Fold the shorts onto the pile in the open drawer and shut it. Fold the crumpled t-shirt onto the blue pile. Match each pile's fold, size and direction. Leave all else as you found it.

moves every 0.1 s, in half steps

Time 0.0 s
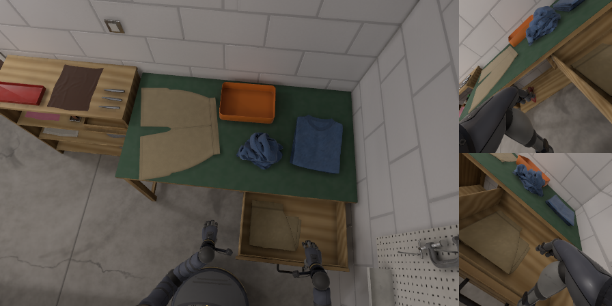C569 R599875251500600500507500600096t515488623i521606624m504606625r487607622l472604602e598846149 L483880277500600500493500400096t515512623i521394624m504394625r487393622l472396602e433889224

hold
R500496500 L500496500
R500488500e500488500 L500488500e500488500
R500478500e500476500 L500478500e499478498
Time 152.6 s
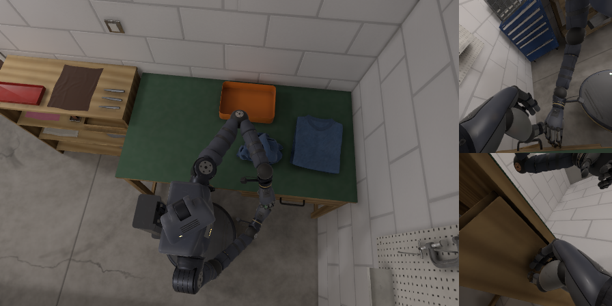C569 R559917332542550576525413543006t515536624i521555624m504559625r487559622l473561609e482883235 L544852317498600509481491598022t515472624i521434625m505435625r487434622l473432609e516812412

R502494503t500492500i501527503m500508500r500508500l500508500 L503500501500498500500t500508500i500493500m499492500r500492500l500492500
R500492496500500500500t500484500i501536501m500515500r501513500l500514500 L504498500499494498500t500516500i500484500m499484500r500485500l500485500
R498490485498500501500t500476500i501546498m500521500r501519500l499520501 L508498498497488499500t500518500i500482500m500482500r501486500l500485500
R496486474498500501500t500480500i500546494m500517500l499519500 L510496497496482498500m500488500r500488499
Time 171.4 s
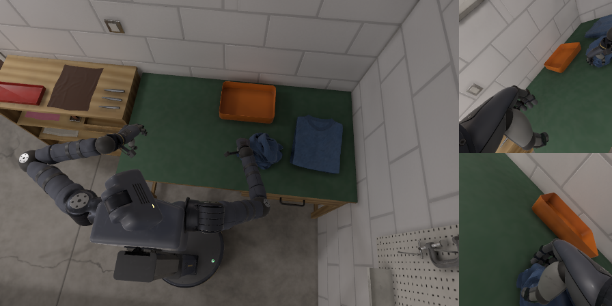C569 R519886400500600500490500599046t515505624i521566625m504566626r487566622l473572609e538814301 L399797376504600508455509411060t515491624i521415625m504416625r487415621l472413610e307764339

Ri500495500m500494499r500494500l500495500
Ri500495500m500494499r500495500l500495500
Ri500495500m500494500r500495500l500495500
Ri500495500m500495500r500494500l500495500
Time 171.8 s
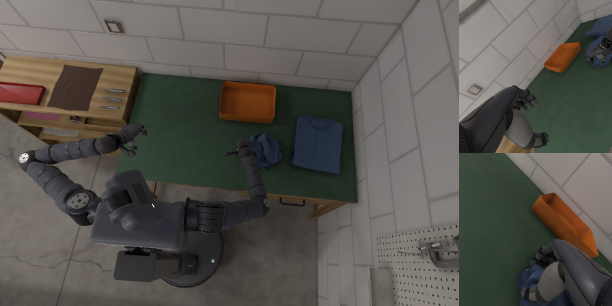C569 R519886400500600500490500599040t515505624i521560625m504560626r487561622l472566609e538814301 L399797376504600508455509411060t515491624i521415625m504416625r487415621l472413610e307764339

Ri500495500m500495500r500494500l500494500
R502506499i500495500m500494500r501494500l500494500
Ri500495500m500494500r501493499l500494500
R502504499i500494500m500494500r501493499l500494500
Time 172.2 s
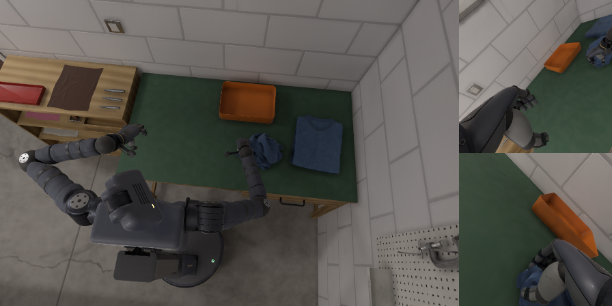C569 R519886400500600500490500599034t515505624i521554626m504554626r487555622l472559610e538814301 L399797376504600508455509411060t515491624i521415625m504416625r487415621l472413610e307764339

Ri500494499m500493499r500493499l500494500
Ri500494498m500493499r500494499l500494500
Rt500518500i500494498m500496498r500495499l500492499
Rt501536494i499487494m501493495
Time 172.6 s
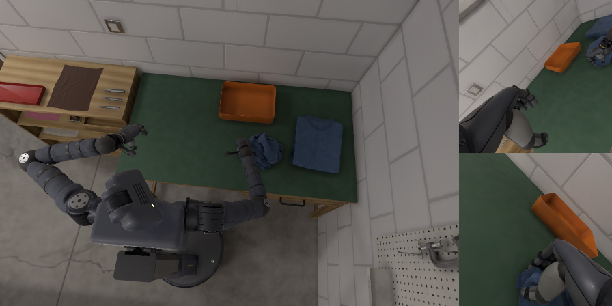C569 R520885400500600500490500599026t515507624i521548625m504548625r487549622l472551609e538814301 L399797376504600508455509411060t515491624i521415625m504416625r487415621l472413610e307764339

Rt504552486i498479490m501489493
R500504500t505553481i496478487m501486493l501499500
Rt504545482i496484491
Rt504542482i497484490
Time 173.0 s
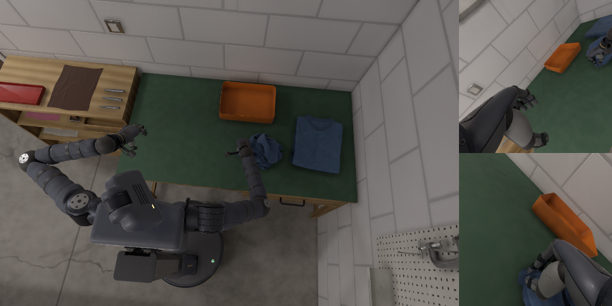C569 R520885399500600500490500599003t516525623i520541622m505545624r487548622l472549609e538814301 L399797376504600508454509411060t515491624i521415625m504416625r487415621l472413610e307764339

Rt504543481m500490494
hold
Rt504543480
Rt504543480
hold
Rt504543480
Ri497482489
Rt504543480
R499504503
hold
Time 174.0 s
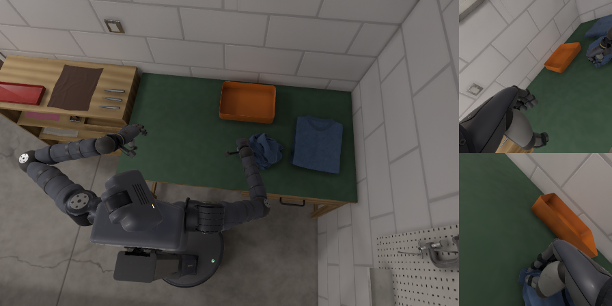C569 R519885399500600500490500599002t517526623i520542622m505545624r487548622l473549609e538814301 L399797376504600508455509411060t515491624i521415625m504416625r487415621l472413610e307764339

R501506502
R501506502
hold
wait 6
R499496503
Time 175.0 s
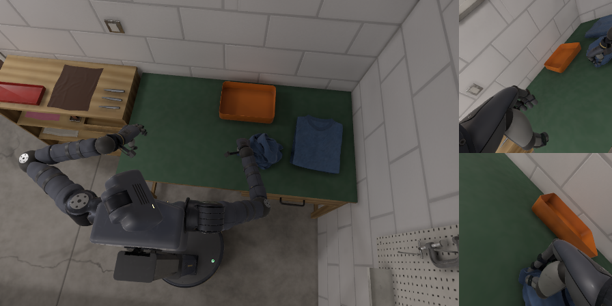C569 R520885399500600500490500599002t517526623i520542622m505545625r487548622l473549609e538814301 L399797376504600508455509411060t515491624i521415625m504416625r487415621l472413610e307764339

R498484501
R500468500503500501500
R499454498504500500500
R495442496505500501500
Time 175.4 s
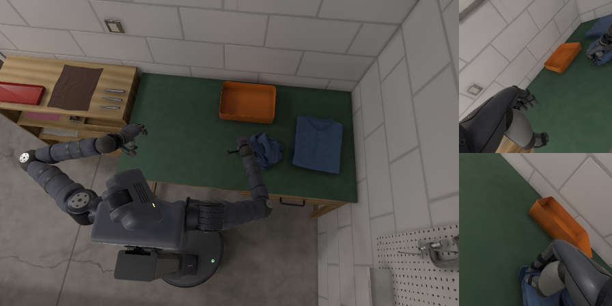C569 R519879400500600502489498599001t517528623i520542623m505546625r487548622l473549609e540812299 L400797377504600508455509411060t515491624i521415625m504416625r487415621l472413610e307764339

R492436495505500501500
R491434496505500501500
R491434496505500501500
R491434496507500500500
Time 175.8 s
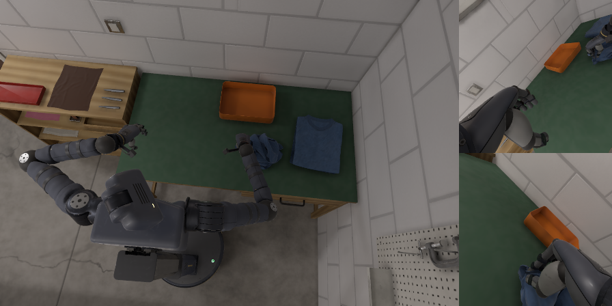C569 R517864399499600506489494599001t517528623i520542623m505546625r487548622l473549609e545809296 L400797377504600508455509411060t515491624i521415625m504416625r487415621l472413610e307764339

R491434496507500500500
R487436494507498500500
R485436495508498502500
R483436494508498502500
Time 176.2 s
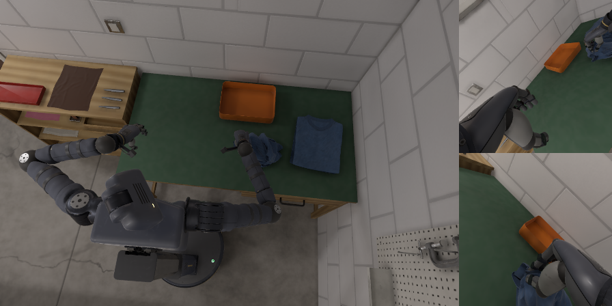C569 R515852398499599512489488599001t517528623i521542623m505546625r487548622l473549609e548805293 L400797377504600508454509411060t515491624i521415625m504416625r487415621l472413610e307764339

R483436494507500500500
R483438494507500500500
R481438495510498501500
R478438495510498501500
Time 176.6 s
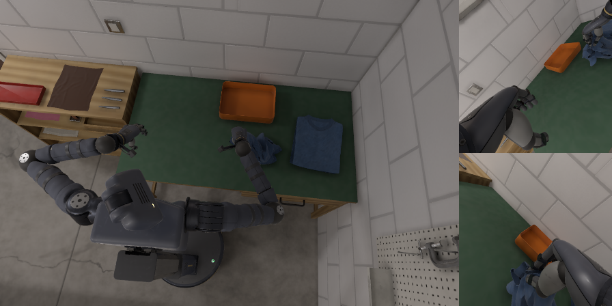C569 R511836397498598519488481597001t517528623i521542623m505546625r487548621l473549609e551802292 L400797377504600508454509411060t515491624i521415625m504416625r487415621l472413610e307764339

R478438495508498502500
R481444495507498500500
R481454495505500501500
R486466497503500501500
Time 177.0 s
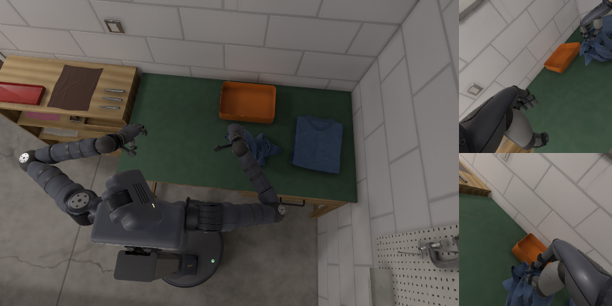C569 R506824396496597524487475596001t517528623i521542623m505546625r487548621l473549609e552801293 L400797377504600508454509411060t515491624i521415625m504416625r487415621l472413610e307764339

R492476498503500501500
R495486499
hold
hold
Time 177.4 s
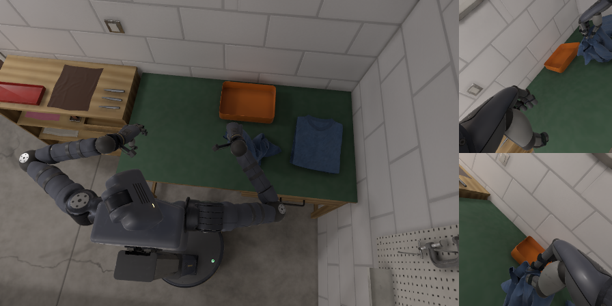C569 R505820396496597526487474596001t517528623i521542623m505546625r487548621l473549609e552800294 L400797377504600508454509411060t515491624i521415625m504416625r487415621l472413610e307764339

hold
hold
hold
hold
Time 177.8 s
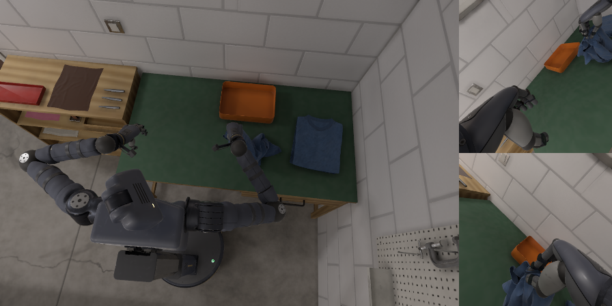C569 R505821396496597526487474596001t517528623i521542623m505546625r487548621l473549609e552800294 L400797377504600508454509411060t515491624i521415625m504416625r487415621l472413610e307764339

hold
hold
hold
hold
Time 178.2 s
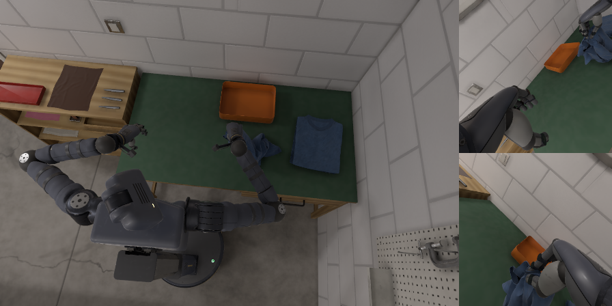C569 R505821396496597526487474596001t517528623i521542623m505546625r487548621l473549609e552800294 L400797377504600508454509411060t515491624i521415625m504416625r487415621l472413610e307764339

hold
hold
hold
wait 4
R497488499502500499500 L498496501500498496500t500508500i500492500m500492500r500492500l501495499
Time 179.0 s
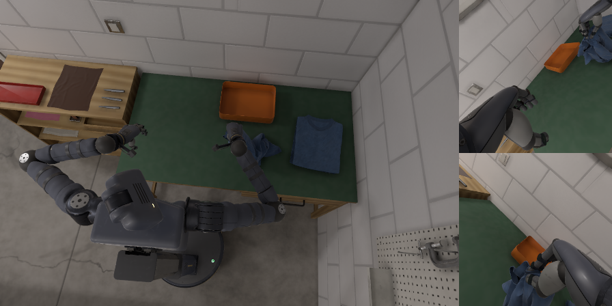C569 R505821396496597526487474596001t517528623i521542623m505546625r487548621l473549609e552800294 L400797377504600508454509411060t515491624i521415625m504416625r487415621l472413610e307764339

R493472500506498499500 L498494504498498492500t500510500i500490500m500490500r500490500l500494498
R487454498510498501500 L494492506497496488500m500491500l500494498
R485442498511498503500 L491488508496494481500l499495498
R482430497513498502500 L489486509494494478500l500497499
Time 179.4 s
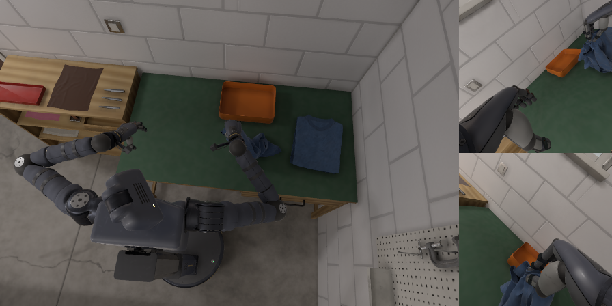C569 R503812396495595532486468594001t517528623i521543623m505546625r487548621l473549609e552799295 L399796378513599506458511410080t515500624i521406625m504406625r487406621l472406607e304763334

R478422499515498502500 L489484509494494475500
R478420499515498502500 L490484511494492475500l500499500
R480418498515498502500 L490486511494492475500
R480418498515498502500 L490484511494492475500
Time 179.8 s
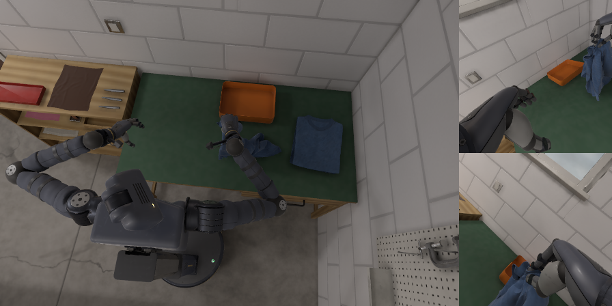C569 R498792396493590544486456588001t517529623i521543623m505546625r487548621l473549609e553797300 L397792380534594503467514407080t515501624i521406625m504406625r487406621l472404607e299762326

R481418500515498502500 L492486510494492475500
R483418499515498502500 L493486509494492475500
R483418499515498502500 L492486507494492475500
R483418499515498502500 L492486507493494476500
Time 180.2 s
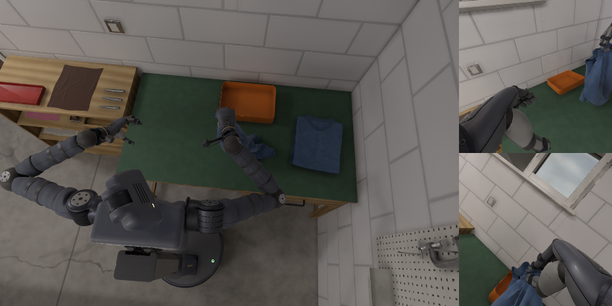C569 R494773396490584554485445582001t517529623i521543623m505546625r487548621l473549609e552795307 L396788382550586501475516404080t515501624i521406625m504406625r487406621l472405607e296761319

R483418499515498502500 L492486507494494475500
R483418499515498502500 L494488506493492474500
R483418499515498502500 L496488505493492474500
R483420499514498503500 L496490505494492475500
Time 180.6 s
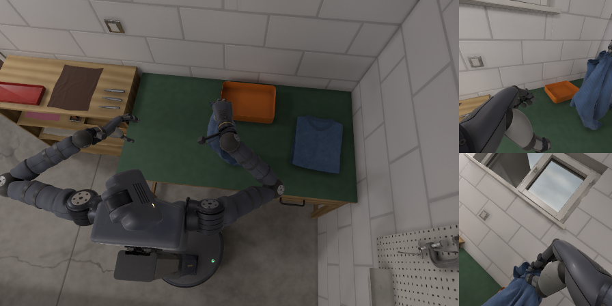C569 R490755396488577563485436575001t517529623i521543623m505546625r487548621l473549609e550790317 L396785384566575500483515403080t515501624i521406625m504406625r487406621l472405607e294759314

R486420499514496503500 L498490504494492475500
R487418501514496503500 L498490504494492475500
R487418501513498502500 L498488504493492474500
R487418501513498502500 L498490504493492474500
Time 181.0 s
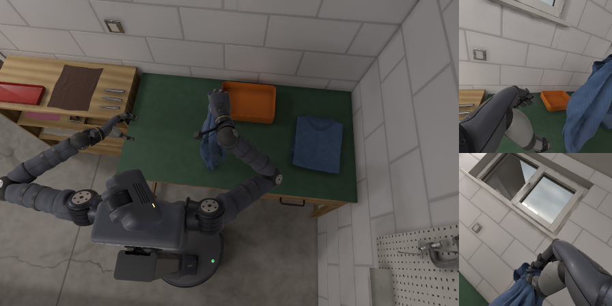C569 R487739397485571569485429569001t517529623i521543623m505546625r487547621l473549609e547783328 L396782384578562501491513401080t515501624i521406625m504406625r487406621l472405607e293758310

R487416501514496503500 L497490502493492476500
R487418501514496503500 L497490502493492476500
R487418501514496503500 L499490503494494475500
R489418502512496504500 L499492503494492475500
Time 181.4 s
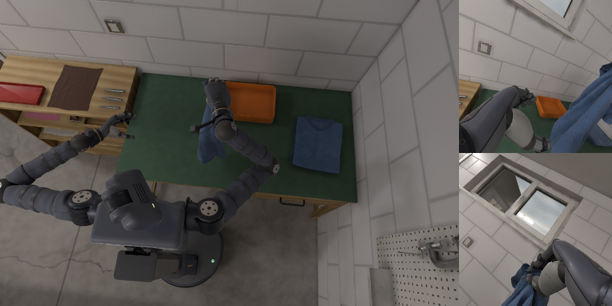C569 R484720398482563575485422561001t517529623i521543623m505546625r487547621l473549609e543774337 L396780385588547503499509400080t515501624i521406625m504406625r487406621l472405607e292757307

R490418503512498504500 L498490504493492474500
R489418504514498503500 L498490501493492474500
R489420504513496502500 L498492501494492475500
R492428502513496502500 L501494497494494478500
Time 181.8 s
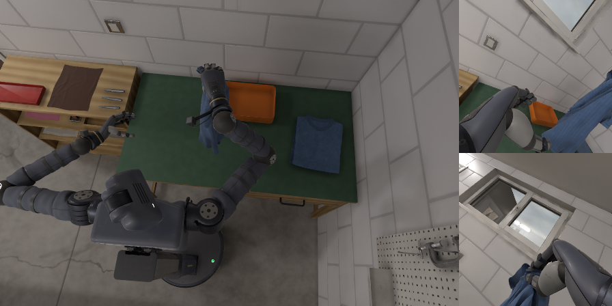C569 R481700399478555581485416553001t517529623i521543623m505546625r487547621l473549609e539763344 L396777386596527508507504400080t515501624i521406625m504406625r487405621l472405607e292758306

R494438501511498503500 L501494497495494480500
R496452500508500502500 L500494500496496486500
R496466500505498501500 L500498500497496490500
R498482501 L500496500499498494500
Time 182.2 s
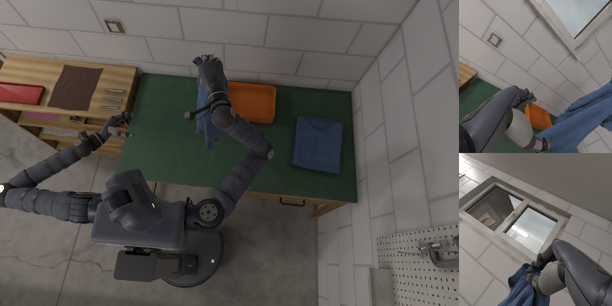C569 R480691399476551583485414548001t517529623i521543623m505546625r487547621l473549609e536757347 L396776386598518510510500401080t515501624i521406625m504406625r487405621l472405607e292762304

L500500500
hold
hold
hold
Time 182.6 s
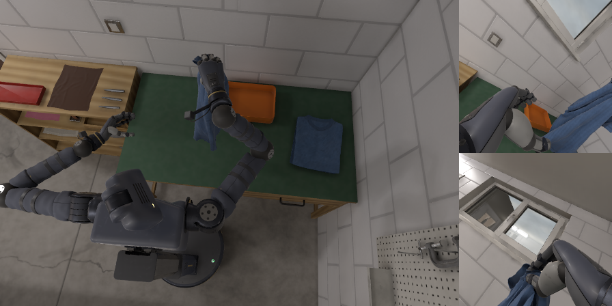C569 R480690400476550583486414548001t517529623i521543623m505546625r487547621l473549609e536757347 L396775386598518510510500401080t515501624i521406625m504406625r487405621l472405607e292762304

hold
R499500498
hold
hold
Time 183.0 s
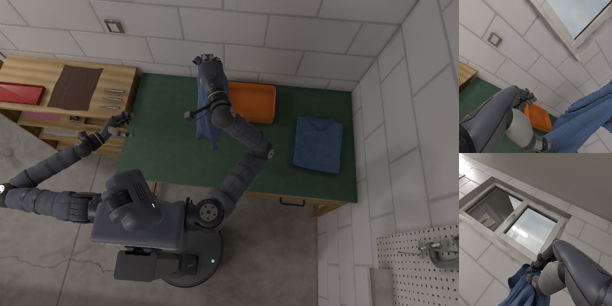C569 R480691399476550583486414548001t517529623i521543623m505546625r487547621l473549609e536757347 L396775386598518510510500401080t515501624i521406625m504406625r487405621l472405607e292762304

hold
hold
hold
hold
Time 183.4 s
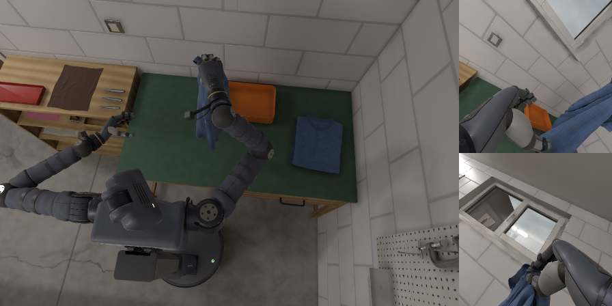C569 R480691399476550583486414548001t517529623i521543623m505546625r487547621l473549609e536757347 L396775386598518510510500401080t515501624i521406625m504406625r487405621l472405607e292762304

hold
hold
hold
hold
hold
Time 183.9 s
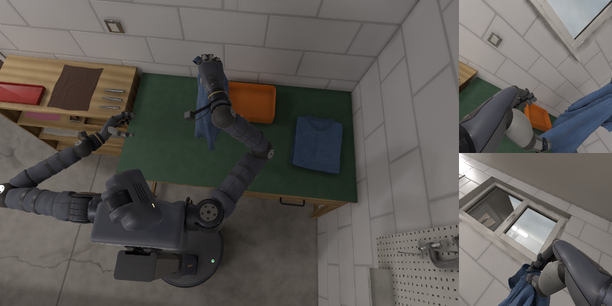C569 R480691399476550583486414548001t517529623i521543623m505546625r487547621l473549609e536757347 L396775386598518510510500401080t515501624i521406625m504406625r487405621l472405607e292762304

hold
hold
hold
hold
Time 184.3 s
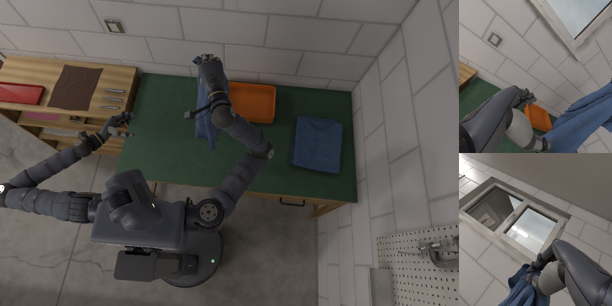C569 R480691399476550583486414548001t517529623i521543623m505546625r487547621l473549609e536757347 L396775386598518510510500401080t515501624i521406625m504406625r487405621l472405607e292762304

hold
hold
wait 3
R500498500500496500500
R500496500502492499500
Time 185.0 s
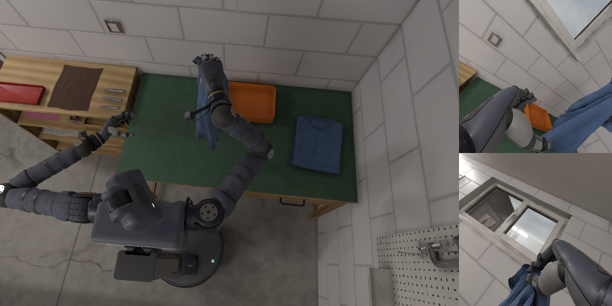C569 R480690399475550583485414548001t517529623i521543623m505546625r487547621l473549609e536757347 L396775386598518510510500401080t515501624i521406625m504406625r487405621l472405607e292762304

R500494500503488501500
R497492499501482502500
R497492499500478500500
R498490501500476500500
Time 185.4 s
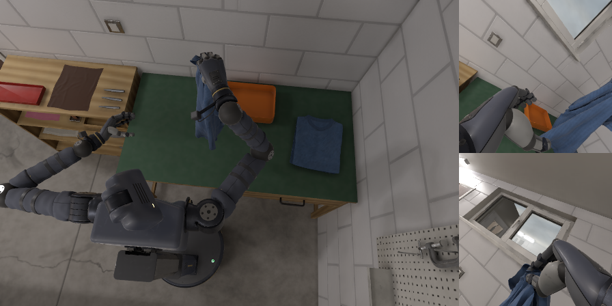C569 R479689400466550580480413546001t517529623i521543623m505546625r487547621l473549609e536758347 L396775386598518510510500401080t515501624i521406625m504406625r487405621l472405607e292762304

R497488502500474500500
R497488502500474500500
R497490502500474500500
R497490502500474500500
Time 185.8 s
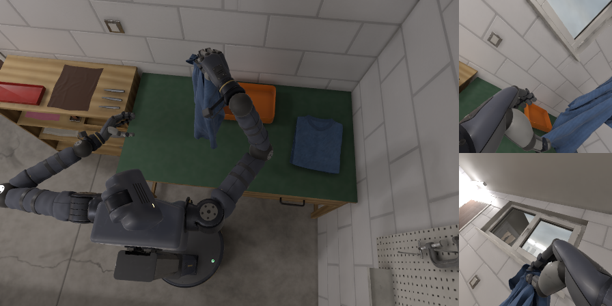C569 R478687400450550571471413540000t517529623i521543623m505546625r487547621l473549609e535759348 L396775386598518510510500401080t515501624i521406625m504406625r487405621l472405607e292762304

R497490502500474500500
R498488501501474502500
R498488501501476502500
R497490502500476500500
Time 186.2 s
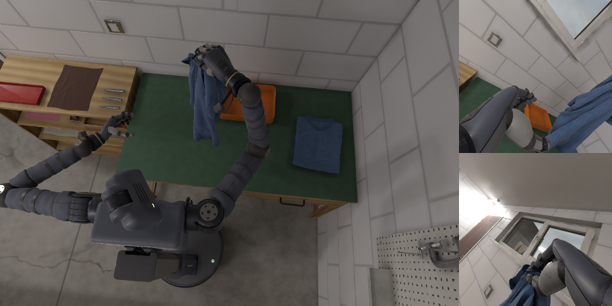C569 R477685400437549559464413534000t517529623i521543623m505546625r487547621l473549609e532758350 L396775386598518510510500401080t515501624i521406625m504406625r487405621l472405607e292762304

R497490502502474499500
R497488502502474499500
R498488501500474500500
R498488501500474500500
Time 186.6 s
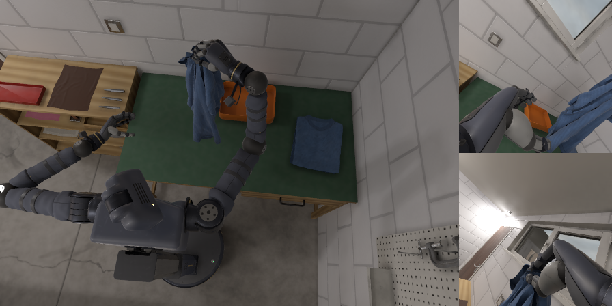C569 R475682400426549546458413526000t517529623i521543623m505546625r487547621l473549609e528755353 L396775386598518510510500401080t515501624i521406625m504406625r487405621l472405607e292762304

R498490501500476500500
R496490500500476500500
R497488499500474500500
R497488499499474498500
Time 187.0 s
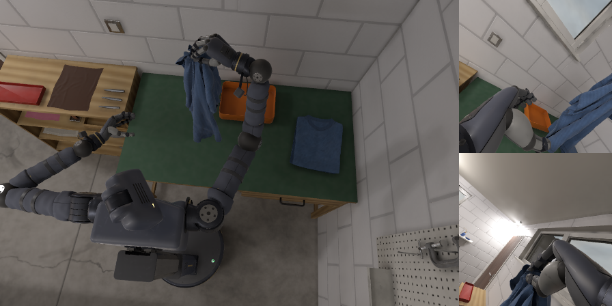C569 R475680400419549533454413518000t517529623i521543623m505546625r487547621l473549609e523751355 L396775386598518510510500401080t515501624i521406625m504406625r487405621l472405607e292762304

R497488499499476498500
R497488499500476500500
R496488498500474500500
R496488498500474500500
